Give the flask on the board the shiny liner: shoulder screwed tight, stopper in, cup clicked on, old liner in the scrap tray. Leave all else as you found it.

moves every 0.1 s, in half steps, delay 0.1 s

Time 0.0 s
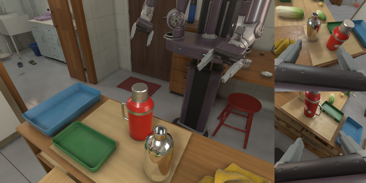C536 R504571480476561424411456492094e550475521 L567572383428553455445496583094e622480436

hold
R502494501 L500494500
R502482501e500482500 L502482501e500482500
R500466500e498466499 L502466501e500466500
R500452500e504456499 L502450501e501454504
R502446501e511454499 L500446500e503452509
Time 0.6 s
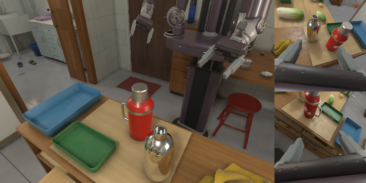C536 R504563480476561424411456492094e551470521 L567564383428553454445496583094e622473437

R502448501e506454500 L502450501e503454505
R501452503e500456500 L501454503e500456500
R500456500e497456501 L499456502e499456497
R500458500e496456501 L500458500e497456495
R500466500e485460501 L500466500e496462488
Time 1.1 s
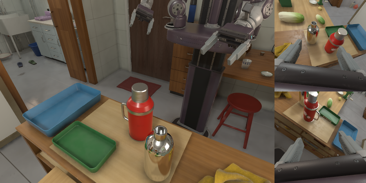C536 R504552480476561424411456492094e552457521 L567553383428553455445496583094e622461438

Re485474501 L500480500e495476490
R500494500 L500494500
hold
hold
hold
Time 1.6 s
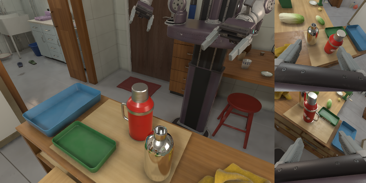C536 R504550480476561424411456492094e550454521 L566551383428553455445496583094e622458436

hold
B505498502
B516493507
B530487513
R489504494 B542482519
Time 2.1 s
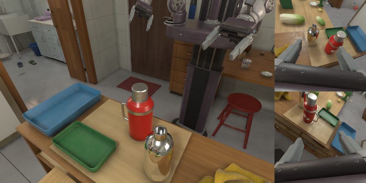C536 R498549475478560424411455490094e544454517 L563550379429552453443496582094e617458434

B550478523
B555476525
B555476524
B550479522
B540483519
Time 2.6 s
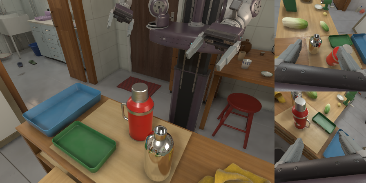C536 R473551452485561422412456483094e516454498 L545551362434553447436497577094e596458421

B528488514
B514494507
hold
hold
hold
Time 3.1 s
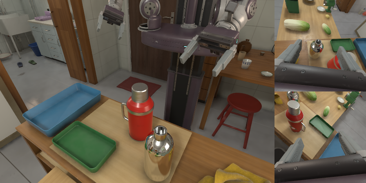C536 R468550446486561422412456481094e509454492 L543551358435553446434496575094e591458418

hold
hold
hold
hold
hold
